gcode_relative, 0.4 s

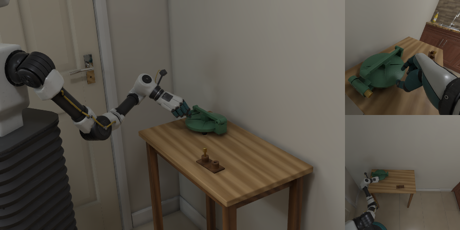R 531 -490 71, 38 -31 -87, -33 -92 18, 19, tips 15 23 124, 15 71 125, 7 43 74, -10 40 66, -22 39 59. Base. Camera -1026 -1244 810, 82 43 -39, 44 -90 -6

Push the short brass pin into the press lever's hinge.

G91 G1 X-41.4 Y-33.6 Z4.8 A0.7 B14.0 C7.5 S19.1
